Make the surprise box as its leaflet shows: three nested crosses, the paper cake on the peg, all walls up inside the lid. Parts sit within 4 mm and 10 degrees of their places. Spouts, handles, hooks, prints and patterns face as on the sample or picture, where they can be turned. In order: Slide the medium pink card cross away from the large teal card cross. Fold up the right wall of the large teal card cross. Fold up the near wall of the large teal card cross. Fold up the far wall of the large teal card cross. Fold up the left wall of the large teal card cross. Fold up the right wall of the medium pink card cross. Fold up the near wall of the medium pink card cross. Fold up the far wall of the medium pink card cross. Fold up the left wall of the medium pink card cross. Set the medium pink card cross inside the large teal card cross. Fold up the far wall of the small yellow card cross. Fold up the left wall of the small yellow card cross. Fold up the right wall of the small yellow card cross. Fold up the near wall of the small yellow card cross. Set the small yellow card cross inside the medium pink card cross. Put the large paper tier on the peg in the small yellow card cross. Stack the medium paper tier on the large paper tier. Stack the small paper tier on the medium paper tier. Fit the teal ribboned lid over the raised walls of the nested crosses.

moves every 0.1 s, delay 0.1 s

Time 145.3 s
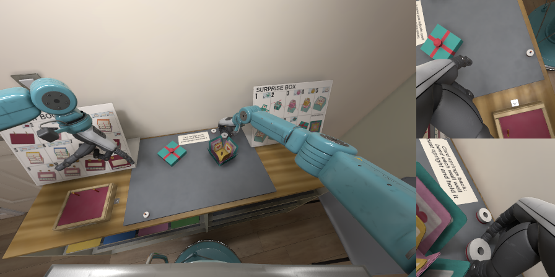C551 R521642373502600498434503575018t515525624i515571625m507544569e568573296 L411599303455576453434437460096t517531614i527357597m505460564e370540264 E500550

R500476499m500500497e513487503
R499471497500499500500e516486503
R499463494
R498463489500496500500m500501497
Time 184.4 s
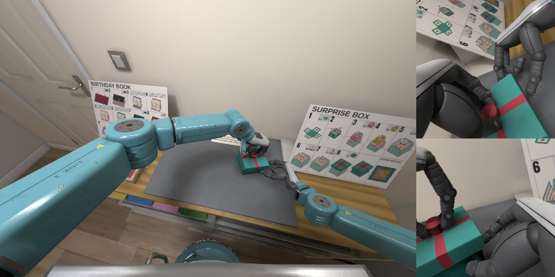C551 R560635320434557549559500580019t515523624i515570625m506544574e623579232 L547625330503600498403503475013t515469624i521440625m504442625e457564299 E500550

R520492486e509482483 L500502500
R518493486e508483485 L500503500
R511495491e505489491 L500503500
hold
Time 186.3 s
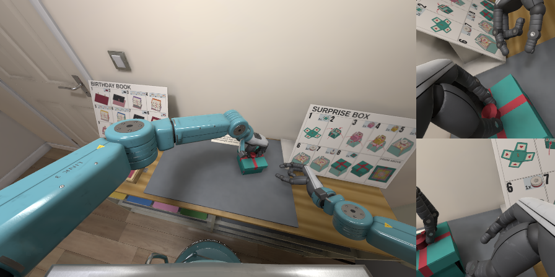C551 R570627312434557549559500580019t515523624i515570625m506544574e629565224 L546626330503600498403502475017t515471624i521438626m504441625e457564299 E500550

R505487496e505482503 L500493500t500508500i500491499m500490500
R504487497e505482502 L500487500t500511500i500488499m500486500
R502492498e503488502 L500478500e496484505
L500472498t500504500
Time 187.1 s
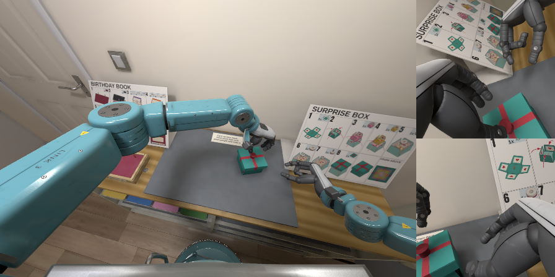C551 R572621311434557549559500580019t515523624i515570625m506544574e632556225 L546609327503600498403503475041t515481624i521425625m504425625e453555302 E500550

L500489492
hold
hold
hold
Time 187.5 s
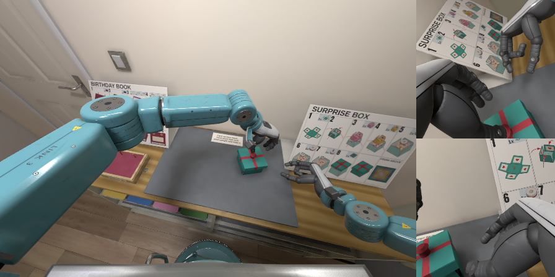C551 R572621311434557549559500580019t515523624i515570625m506544574e632556225 L546605324503600498403502475041t515481624i521425625m504425625e451552303 E500550

hold
hold
hold
hold
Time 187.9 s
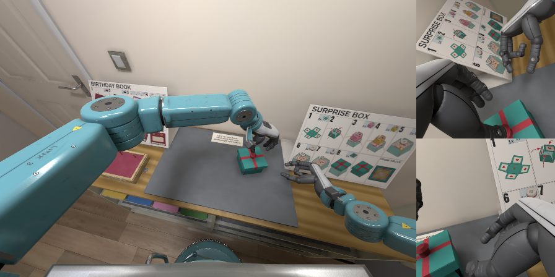C551 R572621311434557549559500580019t515523624i515570625m506544574e632556225 L546605324503600498403502475041t515481624i521425625m504425625e451552303 E500550

hold
hold
hold
hold
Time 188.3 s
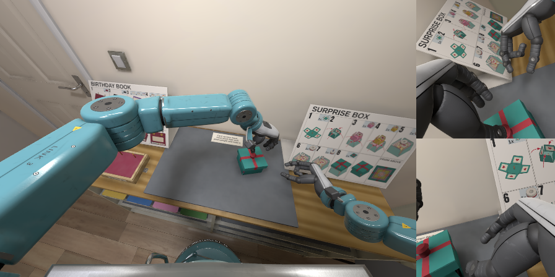C551 R572621311434557549559500580019t515523624i515570625m506544574e632556225 L546605324503600498403502475041t515481624i521425625m504425625e451552303 E500550

done
